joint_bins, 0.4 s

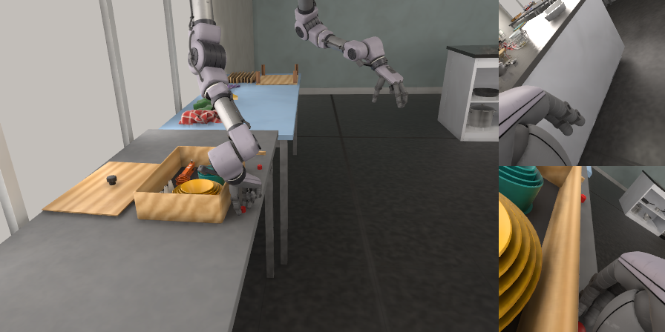R joints 15 13 40 47 -80 -135, 306 -319 16, 0 0 -100, -35 94 0, 31, tips 15 24 125, 22 70 126, 5 69 125, -11 40 66, -27 38 59. L joints -30 31 112 17 -43 16, 331 400 211, 0 0 -100, -100 0 0, 96, tips 15 10 123, 26 -104 125, 5 -104 125, -11 -40 66, -27 -38 59. Torso joints 789. Base. Camera 1106 -953 573, -71 59 -38, 65 76 -4

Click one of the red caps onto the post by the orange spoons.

128 128 127 128 128 128 49 128 134 128 127 122 128 128 124 128 128 128 128 128 128 128 128 128 128 128 128 128 255 128 128 128 128 128 128 128 128 128 128 128 128 128 128 128 128 128 128 128
